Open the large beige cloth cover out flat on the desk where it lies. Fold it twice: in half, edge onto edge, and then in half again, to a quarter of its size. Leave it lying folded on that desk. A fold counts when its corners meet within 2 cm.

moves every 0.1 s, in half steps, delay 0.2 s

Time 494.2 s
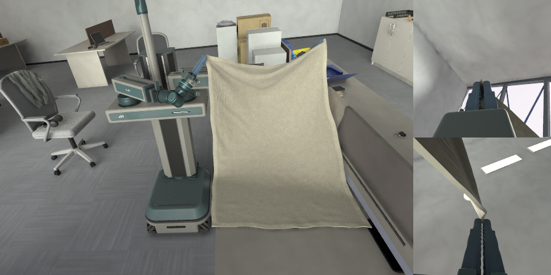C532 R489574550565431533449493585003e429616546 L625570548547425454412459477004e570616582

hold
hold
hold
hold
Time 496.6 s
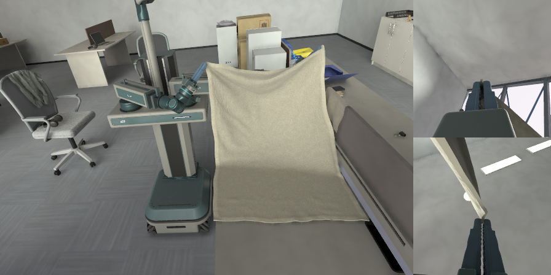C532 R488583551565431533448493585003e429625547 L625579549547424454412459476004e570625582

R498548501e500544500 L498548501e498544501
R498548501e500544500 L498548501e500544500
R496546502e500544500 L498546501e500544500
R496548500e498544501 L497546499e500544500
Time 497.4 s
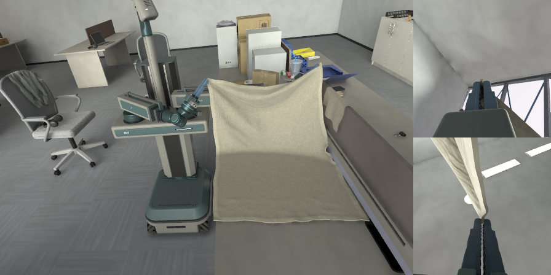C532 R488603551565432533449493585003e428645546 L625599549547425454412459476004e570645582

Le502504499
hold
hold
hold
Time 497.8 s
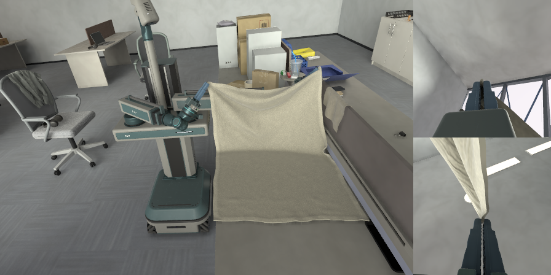C532 R488607551564430533448493585003e429650547 L625603549546423455411460477004e571650581

hold
hold
hold
hold
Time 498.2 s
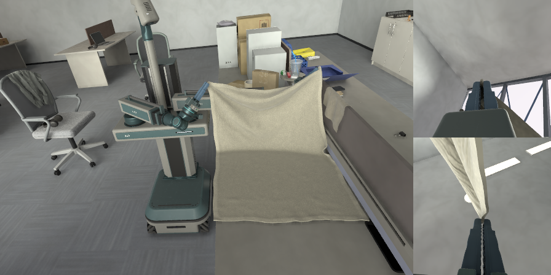C532 R488607551564430533448493585003e429650547 L625603549546423455411460477004e571650582

hold
hold
hold
hold
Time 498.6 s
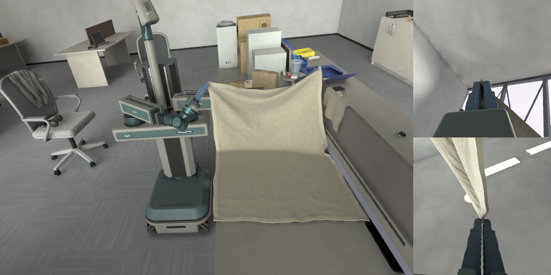C532 R488607551564430533448493585003e429650547 L625603549546423455411460477004e571650582

hold
hold
hold
hold
R497498499 L498496496
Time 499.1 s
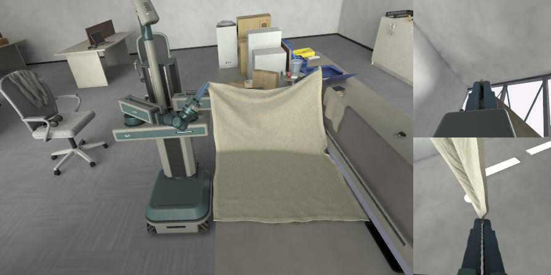C532 R488607551564430533448493585003e429650547 L625603549546423455411460477004e571650582

R496498486501502502500 L497498479499504503500
R495500469 L494502457499510507500
R495502450502502504500 L493506429500516511500
R496504436503504507500 L492512412500520515500
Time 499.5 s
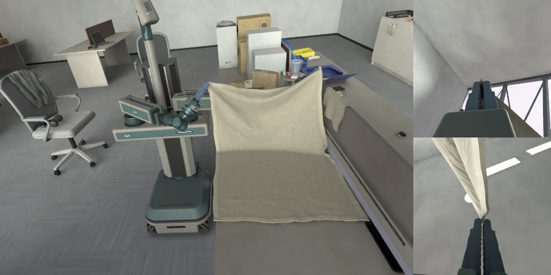C532 R488607550564431533449493585003e429650546 L625603548546424455411460477004e571650580

R494512433506504513500 L493518409503522521500
R493522435506502519500 L492528418508520523500
R494532441506500524500 L496536432511518526500
R495540448506500528500 L497542443512516527500
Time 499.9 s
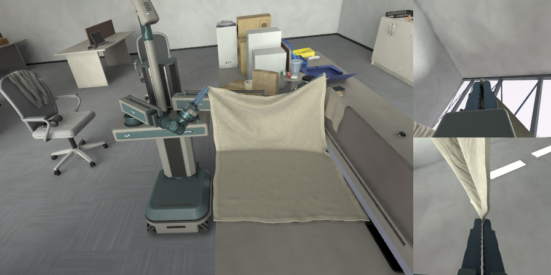C532 R487609537569434530451488586003e427650537 L624606530548429448414450490004e569650569

R495544454507502530500 L498546451514514527500
R496546456508504529500 L496548451514514527500
R495546454508504529500 L497550453515514529500
R495546454508506527500 L497552453515512529500
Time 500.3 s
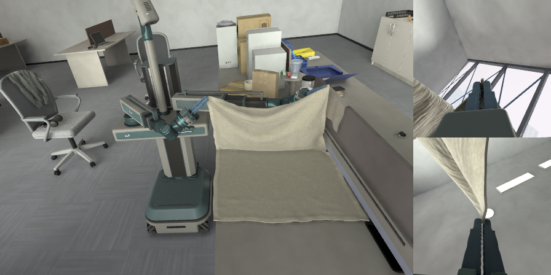C532 R487618525581448527455475586003e421650528 L623615516553444437425434494004e566650564

R497548453510508528500 L499552452513512529500
R495548454512508527500 L498552451513512529500
R494548452514506527500 L498554451514510527500
R495548450517506528500 L500554450514508527500
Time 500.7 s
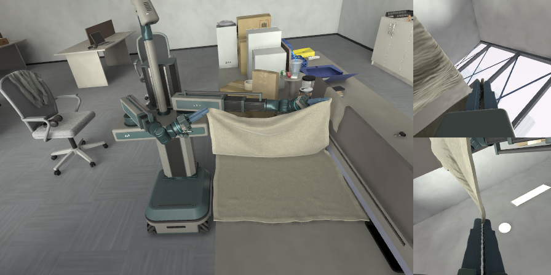C532 R486628515591465520466460585003e416650523 L623627506557463427440421494004e564650560

R496548451518506527500 L499550448513504525500
R497548453520506526500 L498548451512502523500
R495548454522504525500 L499546452512502523500
R495548454522506525500 L499546452513502520500
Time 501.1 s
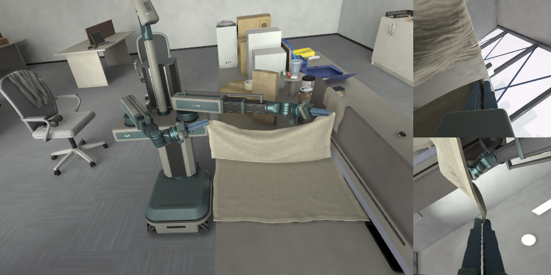C532 R486639504597482513479445581003e412650518 L623639494558481420456411489004e564650554

R495548454522508525500 L498546451513500520500
R497546453521508523500 L498546451512500523500
R497546453521510523500 L499546452512500523500
R495546454523512523500 L499546452513500520500
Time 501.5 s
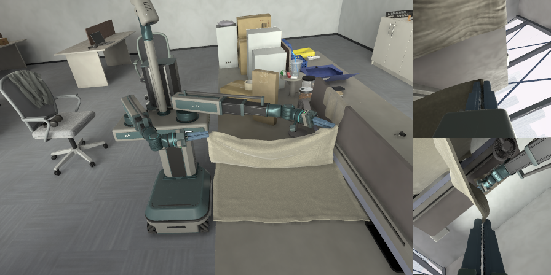C532 R485649493600499507494430571003e411650511 L623649483559498419470407481004e564650545

R495546454523512523500 L499546452513498520500
R497546453523512523500 L501546452513496520500
R498546455522512521500 L501546452515494520500
R496544456522512521500 L500546454516494517500
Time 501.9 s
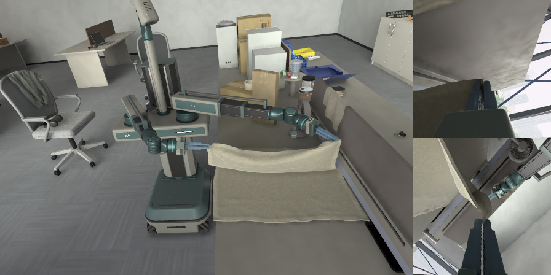C532 R485660483599515500512419558003e412650505 L624660472558515420485405472004e566650535

R496544456522512521500 L498544455516494517500
R496544456522512521500 L500544456516492517500
R497544458522512521500 L500542454516490517500
R497542458522514521500 L500540456515490515500
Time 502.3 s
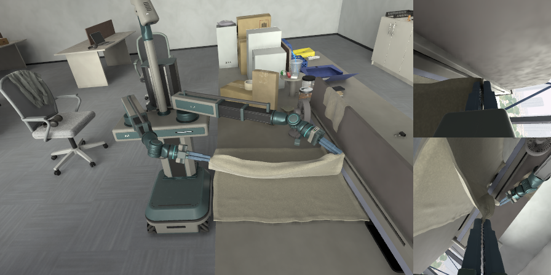C532 R485670473595531496530414542003e415650498 L624670462558532425499408461004e567650523

R499542457522516521500 L500540454517490514500
R497540458520516520500 L500538456517490514500
R496536460519516518500 L500534461515490513500
R498530466516514517500 L498528466514492511500
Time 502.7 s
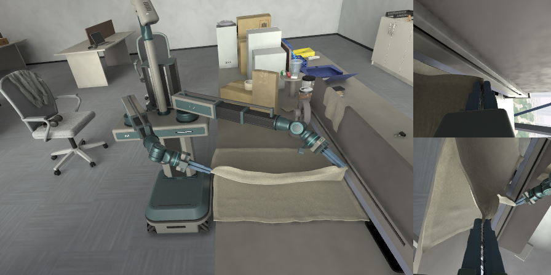C532 R485678464589545493545414526003e419650490 L624679453558545432511413452004e568650509

R500522474512512512500 L499520472510494509500
R499514483508510509500 L500512480507496506500
R497506493 L499504492504496505500
R497500499
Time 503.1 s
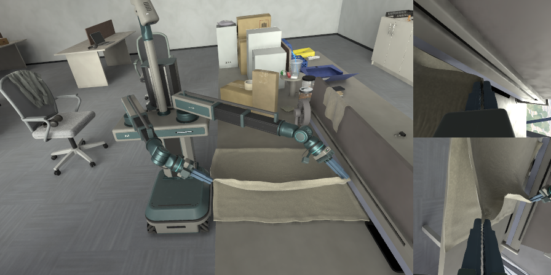C532 R485687455581558490559419508003e423650484 L625687443558558443523421443004e570650496

hold
R498496501500500500500
hold
hold
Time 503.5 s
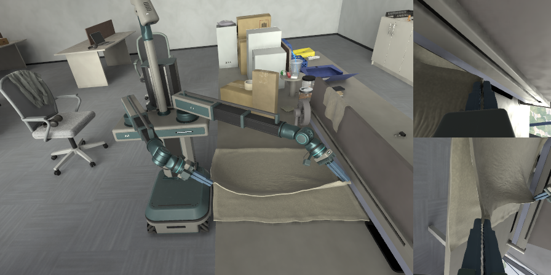C532 R485688454579560490561421505003e424650483 L625688442558560445525422442004e570650494

hold
R499496503
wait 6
R498498501 L498496501
R498506501e501510497 L498504501e502510499
R499522503e502526499 L499520503e502526499
R499540503e502538499 L499538503e504538498
R498550501e504544498 L500548500e505544496
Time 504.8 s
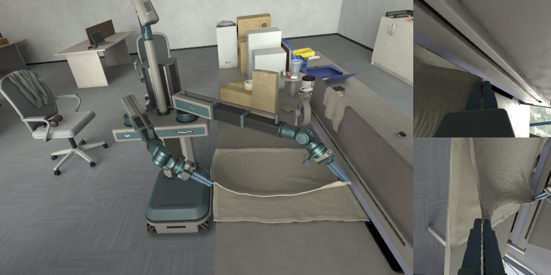C532 R485688454579560490561421505003e424650483 L625689442557560445525423442004e570650494

R498554501e505544498 L500552500e507544495
R499550503e504544498 L499548503e504544498
R499542503e500544500 L497540503e501544502
R496530502e496540500 L498528501e497540503
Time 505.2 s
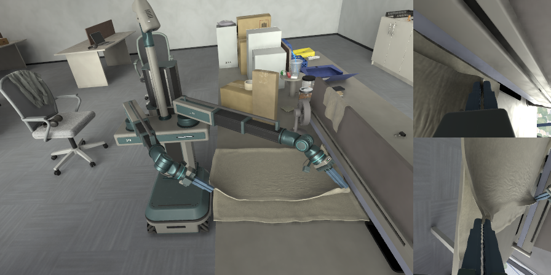C532 R485698454578561490562422505003e424660483 L625699442557561445526423441004e571660493

L498510501
hold
hold
hold
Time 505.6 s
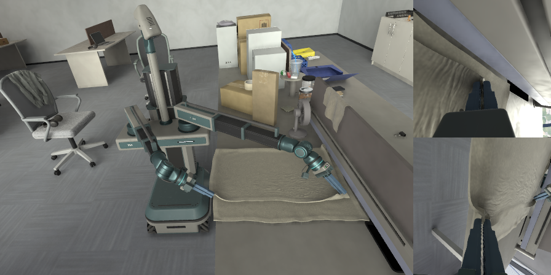C532 R484706454579560490561421505003e424668483 L625706442557560445525422442004e570668494

R500496500 L500496500
R499496487 L500496489
R499498472 L500496476
R497498453502500499500 L502496460
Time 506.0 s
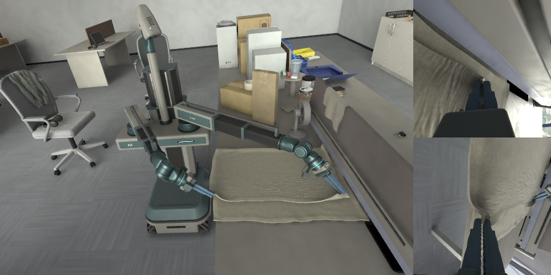C532 R485705453579560490561421505003e424667483 L625706442557560445526423442004e570667494

R495496439502502499500 L503494446
R494498433502502499500 L503494442
R495498434502502499500 L504494444
R495496439502502499500 L501494447
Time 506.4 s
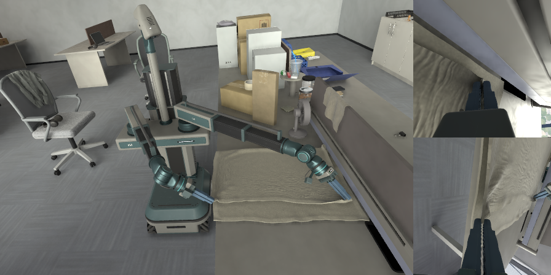C532 R484705442579560490561420504003e424667473 L625706432557560445526423442004e572667486

R494496446502502499500 L501494454
R495496459 L502494464
R499496472 L500494474
R498496486500502500500 L499494487
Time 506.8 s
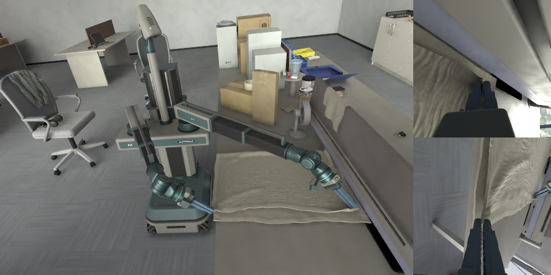C532 R484705429579560490560420502003e424667460 L626706421557560445526423442004e573667475

hold
hold
hold
hold
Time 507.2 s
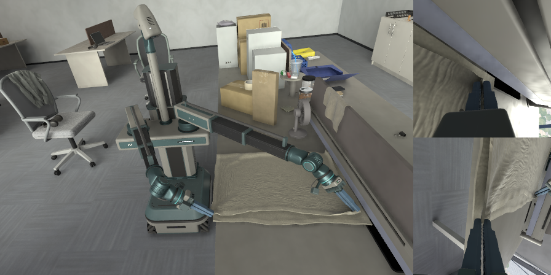C532 R483705426579560490560420501003e424667456 L626706418557560445526423442004e574667472

hold
L501494502
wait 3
R498498501
R498502501 L499498503
R499504503 L499500503
hold
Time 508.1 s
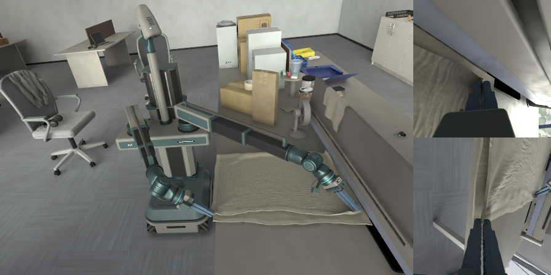C532 R483705426579560490561420501003e425667456 L627706418557560445526423442004e574667472

L498496501
R498496501 L498496501500500500500
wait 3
R498498501
R498500501 L500498500
hold
hold
